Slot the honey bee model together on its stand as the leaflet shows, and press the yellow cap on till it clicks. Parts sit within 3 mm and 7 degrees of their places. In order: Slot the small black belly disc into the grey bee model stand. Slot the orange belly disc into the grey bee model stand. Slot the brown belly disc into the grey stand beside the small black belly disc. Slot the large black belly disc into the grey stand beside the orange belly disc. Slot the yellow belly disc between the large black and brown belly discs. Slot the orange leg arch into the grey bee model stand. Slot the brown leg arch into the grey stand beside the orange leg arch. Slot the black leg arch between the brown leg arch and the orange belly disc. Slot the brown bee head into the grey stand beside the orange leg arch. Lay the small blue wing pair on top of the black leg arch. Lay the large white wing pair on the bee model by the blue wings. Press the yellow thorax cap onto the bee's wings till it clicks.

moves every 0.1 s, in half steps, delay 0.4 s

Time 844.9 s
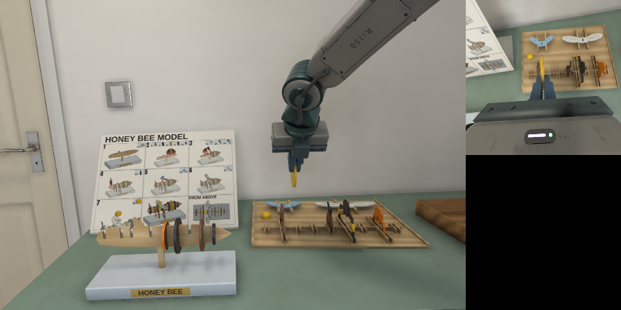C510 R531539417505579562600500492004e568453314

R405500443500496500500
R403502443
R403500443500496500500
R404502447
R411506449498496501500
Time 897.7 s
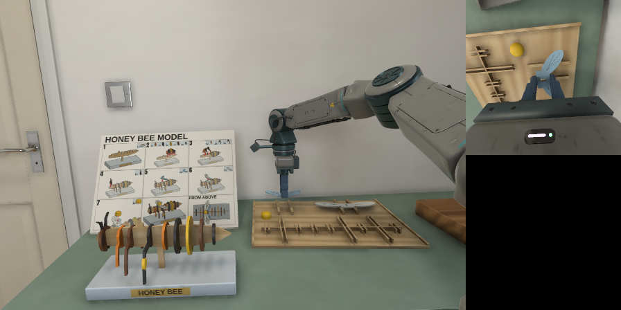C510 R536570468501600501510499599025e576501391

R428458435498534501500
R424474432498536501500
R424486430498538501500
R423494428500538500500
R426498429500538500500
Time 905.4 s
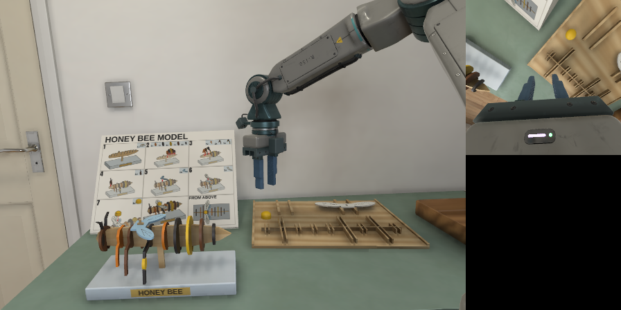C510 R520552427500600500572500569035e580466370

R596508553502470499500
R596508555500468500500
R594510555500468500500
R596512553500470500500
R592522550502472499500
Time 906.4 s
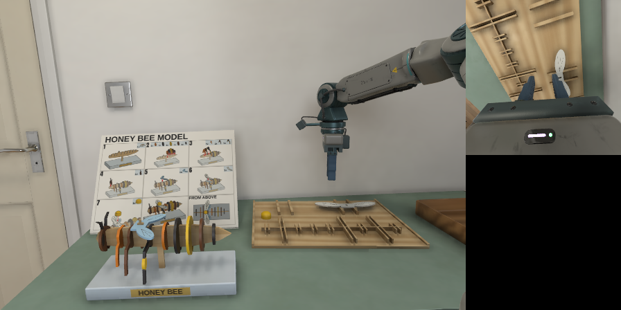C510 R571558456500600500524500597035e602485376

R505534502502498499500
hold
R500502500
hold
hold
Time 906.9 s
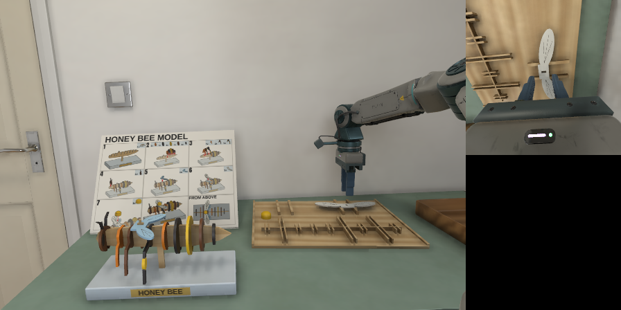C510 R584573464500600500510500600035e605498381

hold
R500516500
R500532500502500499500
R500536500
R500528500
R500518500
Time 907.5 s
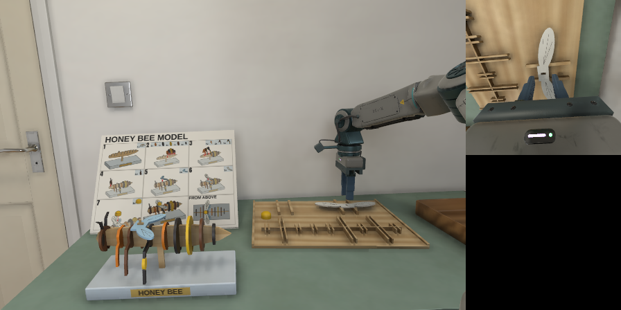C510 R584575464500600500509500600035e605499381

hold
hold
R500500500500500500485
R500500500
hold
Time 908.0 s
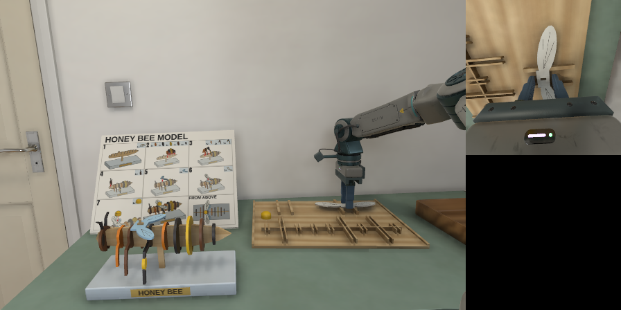C510 R584582464501600501509499600035e606502382

hold
R499496498
R499474498500500500490
R497448499
R492418496502502499500
R484400491500506500500
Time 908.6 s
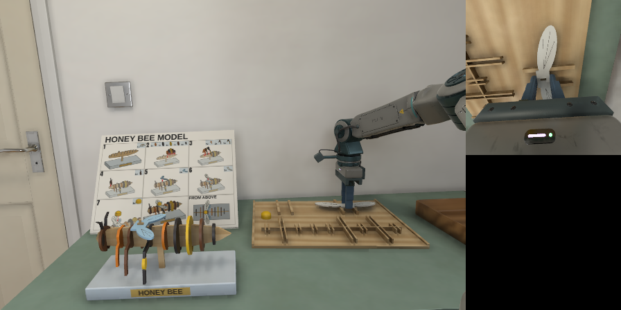C510 R584582464501600501509499600026e606502382

R468394482500510500500
R450404473500516500500
R431422463498522501500
R420440454498526501500
R409460448498528501500
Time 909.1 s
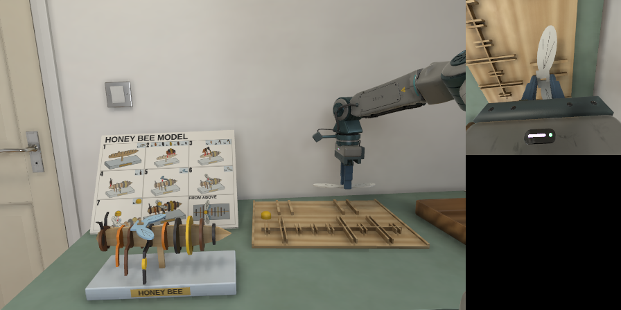C510 R582564462501600502512498599025e605494379

R404476445500530500500
R401490444500532500500
R401496444498532501500
R399498443498532501500
R399500445500532500500
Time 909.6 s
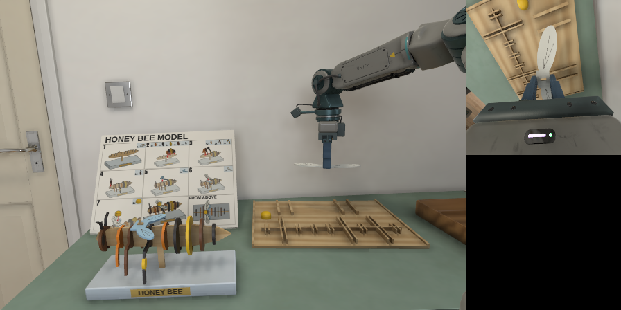C510 R562547451501600501534498594025e599478373

R401500442500532500500
R401498444501530502500
R401498444499530503500
R401498444498532501500
R401500442500532500500
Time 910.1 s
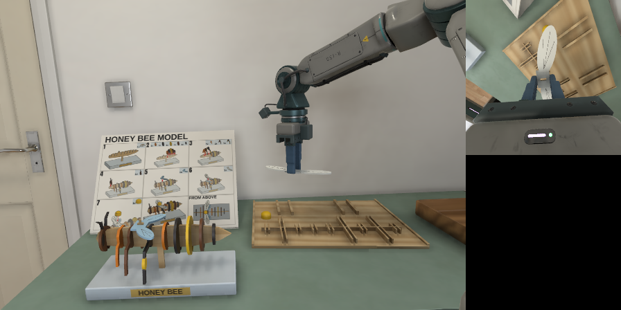C510 R535547436501600501560498580025e588468369

R399500443500532500500
R401500442500532500500
R401498444500532500500
R401498444500532500500
R401500444500530500500
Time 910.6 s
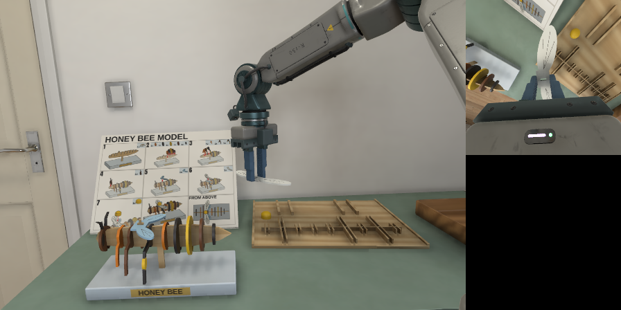C510 R509547421501600501580499560025e574461367

R401500444500530500500
R401500442501532502500
R401500442501532502500
R401500444500532500500
R406506447500530500500
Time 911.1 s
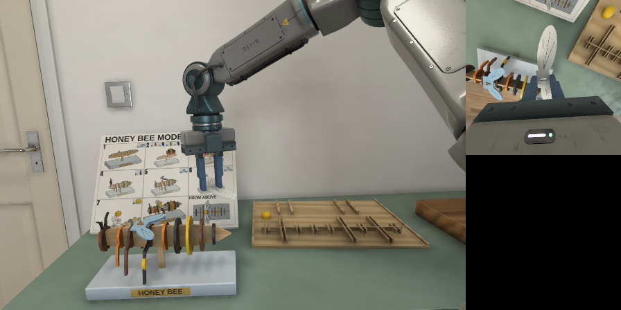C510 R482547406501600501594499534025e556459366

R417512451500526500500
R444522467500518500500
R470528483501510502500
R490520495
hold
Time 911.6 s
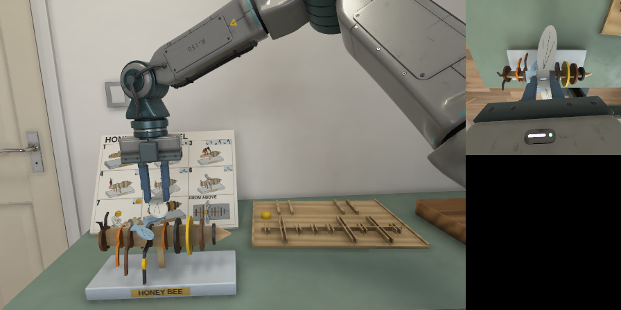C510 R456548391500600501600499506025e536462363

hold
hold
hold
hold
hold
R500502500504500499500
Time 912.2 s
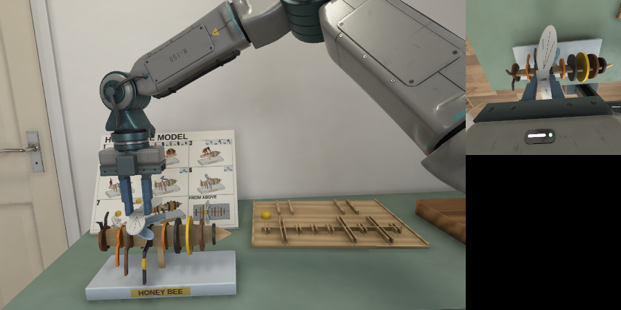C510 R450552388500600501600500499025e529464363

R502504499506500500500
R501504497508500499500
R502504499508500499500
R500508500
R500512500502500499500
R500512500502500499500
R500512500
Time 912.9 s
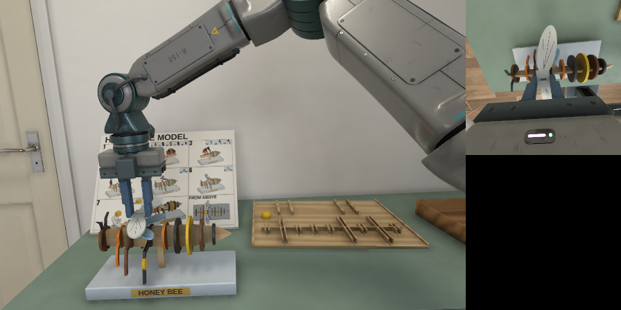C510 R450553388500600506600500499025e529463362

hold
hold
hold
hold
R499500498
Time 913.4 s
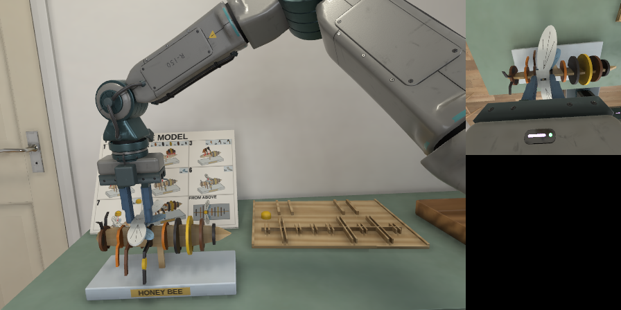C510 R450556388501600508600499499025e528464362

R499502498
R501506497
R501508497498500501500
R499506498492500501500
R500506500485500501500
R500504500487500500500
hold
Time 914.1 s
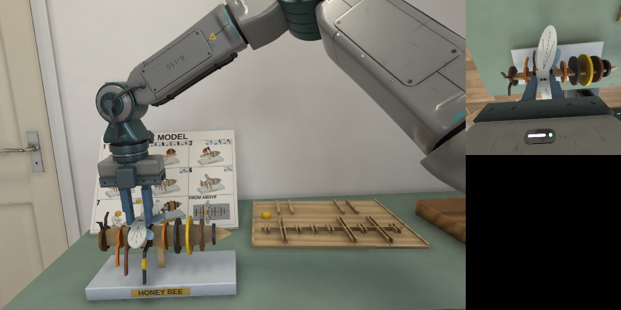C510 R450556388501600508600499499025e528464362

hold
hold
R500500500500500500515
R500500500500500500510
hold
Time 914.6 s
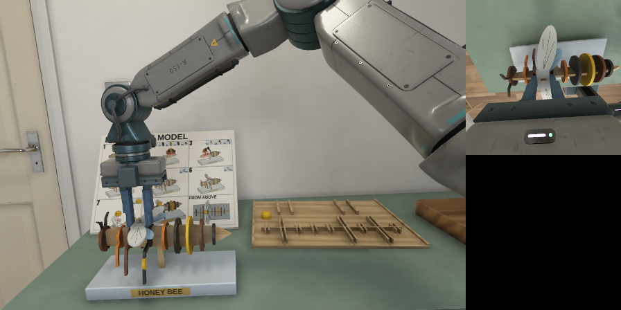C510 R450557388500600500600500499025e528467365

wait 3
R502496499
R502480499
R506464504502500499500
R527454527506496500500
R552458551511494502506
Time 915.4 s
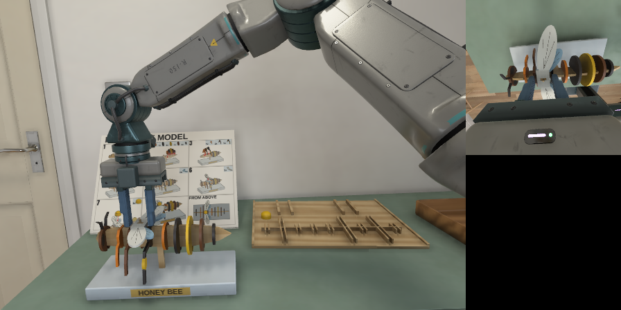C510 R450557388500600500600500499035e528467365

R573476572516492503500
R579494578518492502500
R580506580518492502500
R580510582518492502500
R583510583518492502500
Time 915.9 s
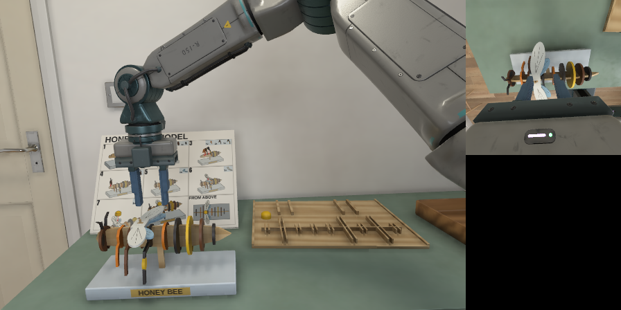C510 R458548395499600507600501502041e534462363

R580510582518492502500
R580510580520492503500
R580510580520492503500
R582510579518492502500
R582508581518490502500
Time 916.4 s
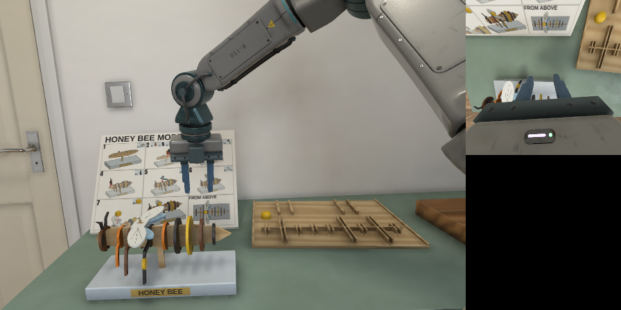C510 R479550417496597522599501510041e548457362

R582512581520490501500
R580516580520492501500
R576530575518494502500
R570544570516494503500
R556560556514494503500
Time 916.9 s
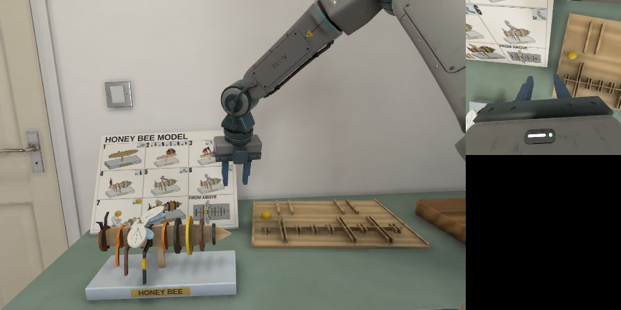C510 R501552438492592538598501519041e560456363

R540570541511496500500
R522564520506498500500
R507546508
R503524501
hold
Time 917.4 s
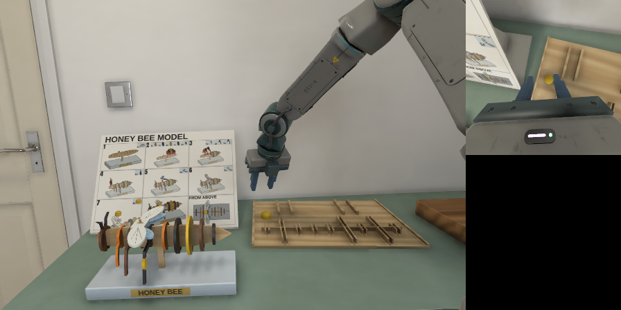C510 R518564456487586550597500525041e568462368

R502500499500500500500
hold
hold
hold
R500514500
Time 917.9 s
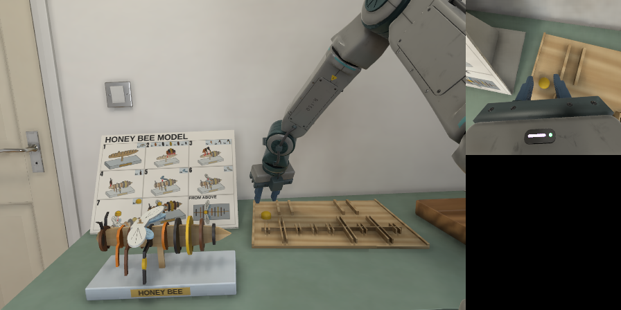C510 R520572457487585551597500526041e565466372

R498528501
R498542501500498500500e486518516
R500544500e483520517
R502538499e479516512
R497528499e479510507
R499514498e489506504
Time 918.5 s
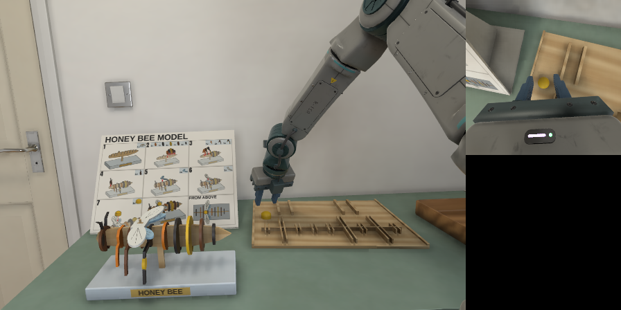C510 R520575457486585551597500526041e564467373

R502504499e496502501
Re498500501
R500500500500500500460
hold
hold
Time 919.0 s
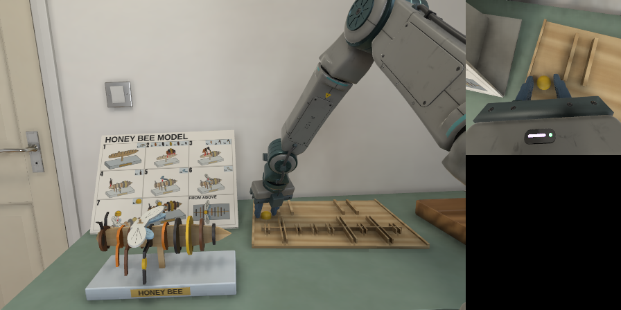C510 R520584457486585551596500526041e560470376

hold
R500496500
R500476500
R500450500
R496422495
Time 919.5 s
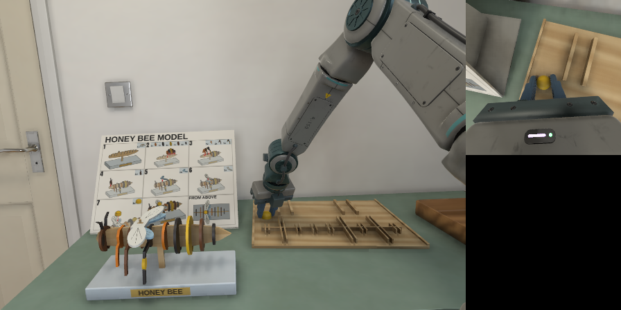C510 R520584457486585551596500526029e560470376

R490406491500498500500
R480398480500494500500
R468400471498490501500
R455412459498488501500
R442426446500486500500
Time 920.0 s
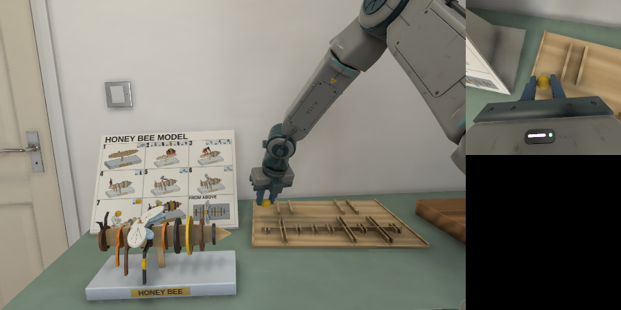C510 R520571457486585551596500526029e565466373

R430446436500482500500
R424464430500480500500
R422482426500480500500
R419492423500480500500
R417496422500478500500
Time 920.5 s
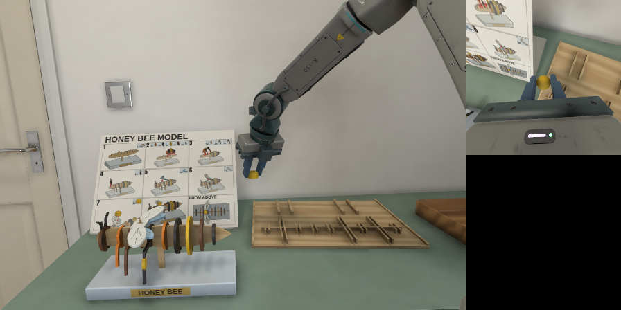C510 R508548446481585550593499536029e570456362

R419500423500478500500
R419500423500480500500
R418500421498480501500
R419500423498478501500
R421500422500478500500
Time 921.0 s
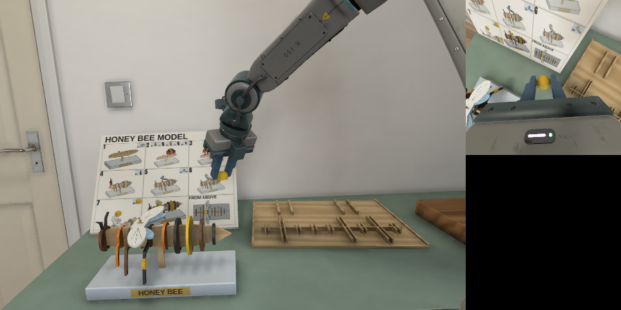C510 R487545426472585545585499553029e564450355

R418498421500478500500
R418500421500480500500
R426506429501480502500
R435514436501482502500
R457524456500488500500
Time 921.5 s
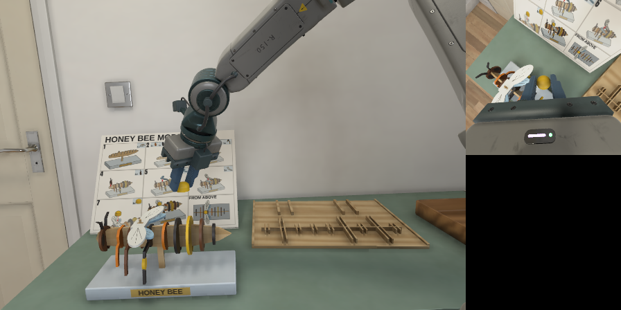C510 R466545405464585539573499569029e555449352

R477528477
R491518493500498500500
R499506498
hold
hold
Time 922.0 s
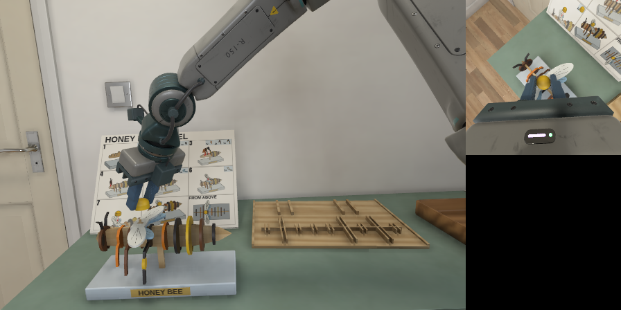C510 R449548390459585534562499579029e545450352

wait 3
R500510500
R499520498498498501500
R499522498
R500518500
R500514500
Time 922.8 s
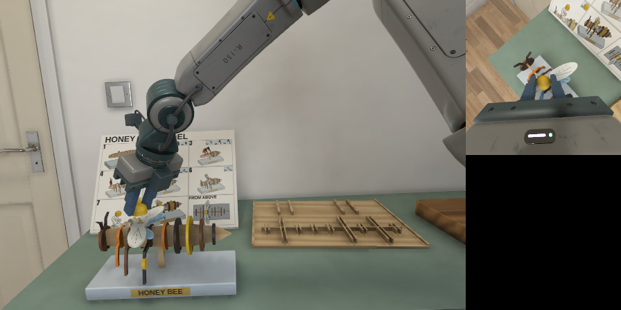C510 R449550389459585533562499579029e543451352

R500514500
R500516500
R500520500
hold
hold
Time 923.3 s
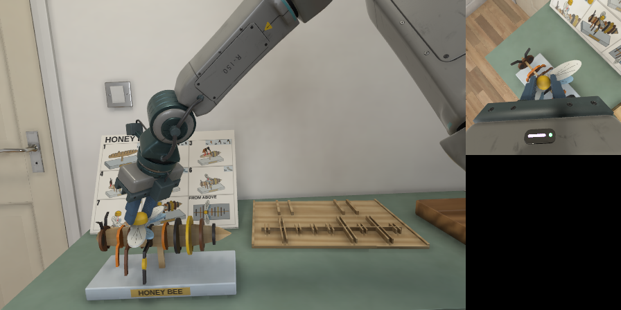C510 R449554389458585532561500579029e541452354

R500508500
R500498500
R502496499
hold
hold
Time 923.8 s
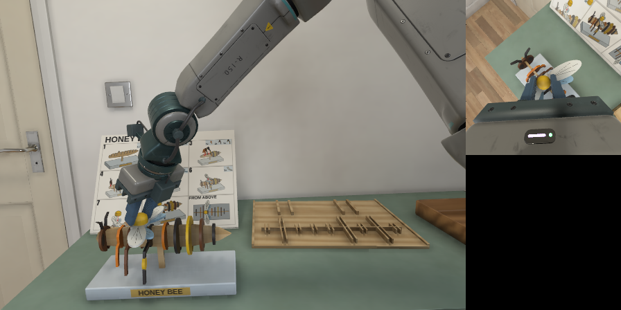C510 R449555389457584533561500579029e540452353

R500498500
R500498500500502500514
hold
R500500500
hold
hold
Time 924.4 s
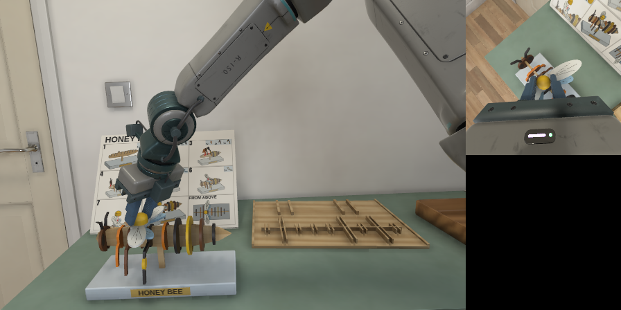C510 R449555389458585532561500579029e541452353

hold
R500496500
R500472500
R501448497
R501436480
R501438461
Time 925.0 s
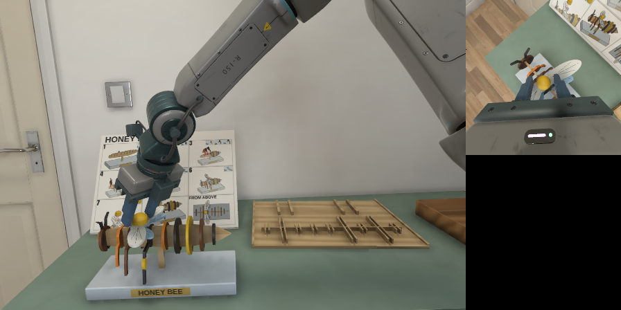C510 R449555389458585533561500579043e541452353

R498446441500498500500
R500454430500498500537
R500464428
R500472436
R500482453
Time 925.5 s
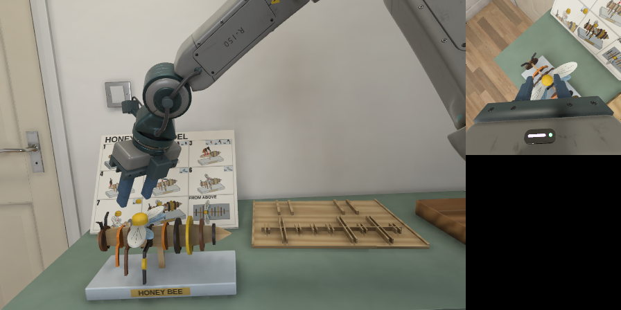C510 R449543385458585533562500579043e546448348

R499488468
R501494485
R500498494
hold
hold
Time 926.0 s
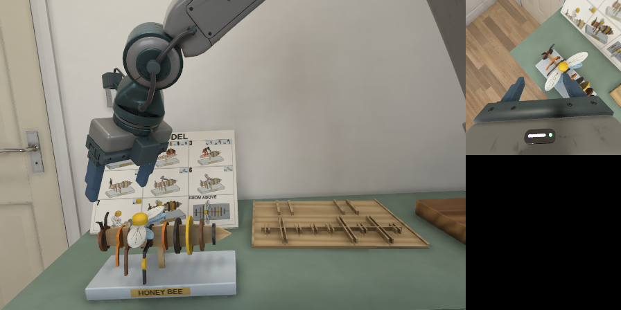C510 R449534368458585533561499579080e549441336

hold
hold
hold
hold
hold
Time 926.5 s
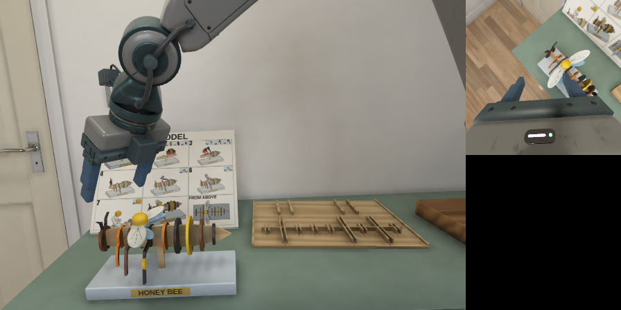C510 R449533366458585533561499579080e549441334

hold
hold
hold
hold
hold
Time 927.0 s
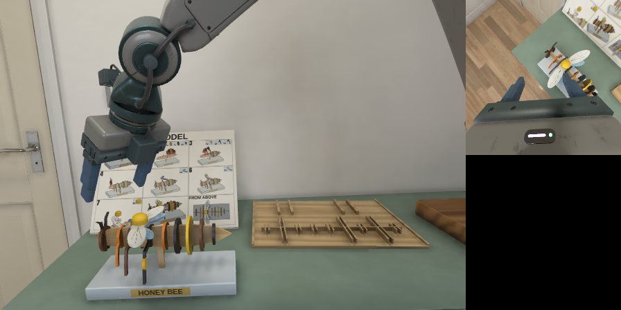C510 R449533366458585533561499579080e549441334

hold
hold
hold
hold
hold
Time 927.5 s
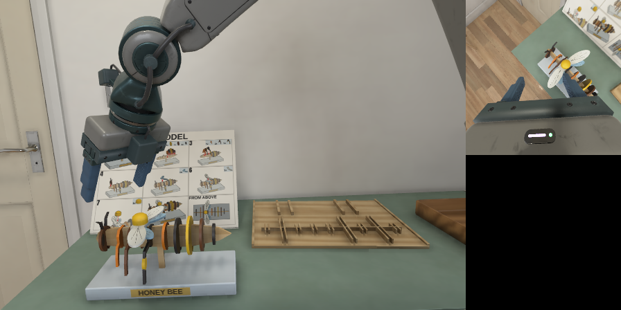C510 R449533366458585533561499579080e549441334

done
